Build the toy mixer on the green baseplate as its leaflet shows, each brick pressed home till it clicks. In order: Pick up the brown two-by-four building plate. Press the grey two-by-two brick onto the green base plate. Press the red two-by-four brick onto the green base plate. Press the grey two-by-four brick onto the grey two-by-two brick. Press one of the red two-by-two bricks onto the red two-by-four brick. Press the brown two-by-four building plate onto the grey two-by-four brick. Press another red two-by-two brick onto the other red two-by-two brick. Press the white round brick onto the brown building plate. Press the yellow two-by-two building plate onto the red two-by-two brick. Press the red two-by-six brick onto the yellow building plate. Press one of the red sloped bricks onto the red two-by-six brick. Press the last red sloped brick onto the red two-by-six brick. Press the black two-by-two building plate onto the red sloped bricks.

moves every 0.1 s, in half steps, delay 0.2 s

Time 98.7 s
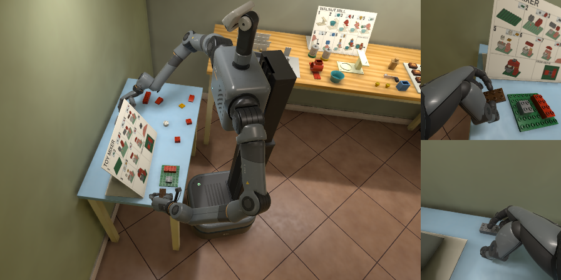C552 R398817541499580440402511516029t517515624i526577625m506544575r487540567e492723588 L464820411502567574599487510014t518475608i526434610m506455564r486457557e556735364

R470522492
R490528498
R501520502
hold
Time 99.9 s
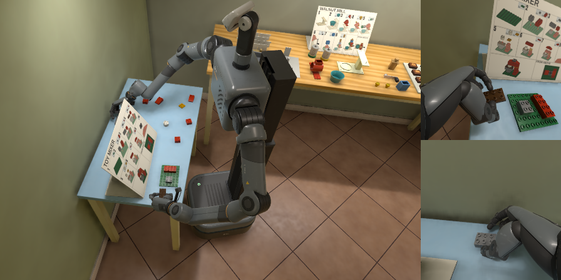C552 R387827539492580441404509525024t517519624i526574625m506544575r487540567e485734576 L464821411502567574599487510014t518475608i526434610m506455564r486457557e556735364

R500504500t500504500i500496500
Rt500504500i500496500
Rt500504500i500496501
Rt500501500i500501500
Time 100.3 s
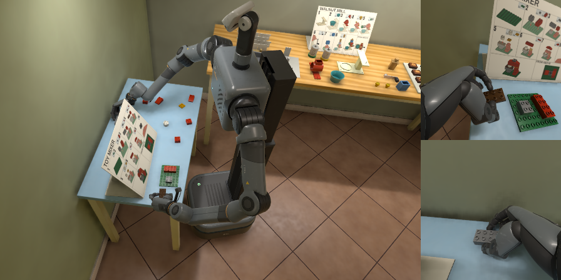C552 R387829540492580441404509525016t517524624i526570625m506544575r487540567e484736573 L464821411502567575599487510014t518475608i526434610m506455564r486457557e556735364

Rt500506499i499495499m500500499r500500499
R500496500t501512497i499489497m500500497r500500497
R500476500t501515496i499485496
R504454502m500500497r500500497
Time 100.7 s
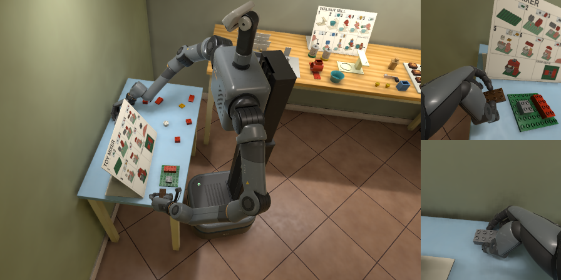C552 R387829540492580441404509525015t517525624i526569625m506544574r487540566e484736573 L464821411502567575599487510014t518475608i526434610m506455564r486457557e556735364

R527450504502496499500t503515496i499484495m500500497r500500497
R554454505502492499500m500500497r500500497
R576456507500490497500m500500497r500500497
R587452508501490494500
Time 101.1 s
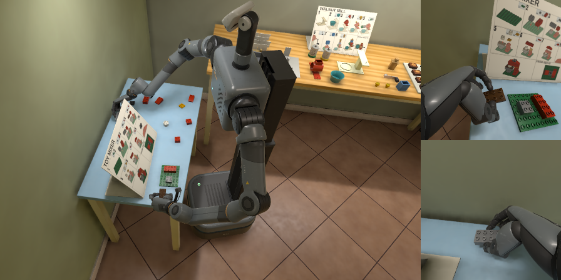C552 R391821540493581442403509524013t516527623i525568625m506544570r487541562e486730580 L463821411502567575599487510014t518475608i526434610m506455564r486457557e556735364

R593452506501490494500m500500497r500501497
R593454503499492496500
R597458497499494496500m500500497r500501498
R599460493497494497500
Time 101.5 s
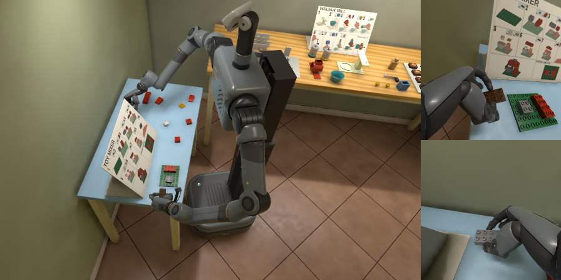C552 R409811541500582443402512517013t516527623i525568625m506544566r487541559e498719593 L463821411502567575599487510014t518475608i526434610m506455564r486457557e556735364

R599468485497496497500e569462526
R599474475497500497500t504515496m500501499r500501499
R594484460496502498500
R589494447496504498500
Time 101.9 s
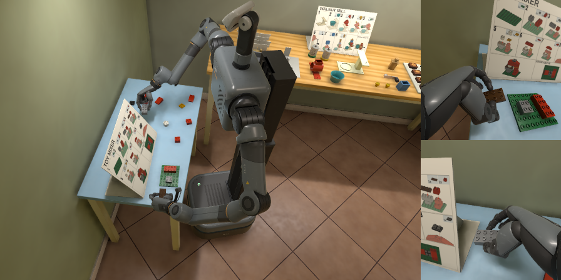C552 R430803539503582442402514515013t516527623i525568625m506544564r487542557e513710601 L464820411502567575599487510014t518475608i526434610m506455564r486457557e556735364

R577502430497506500500
R567510418497508503500
R555514410497508503500
R545518408498506501500e530572464
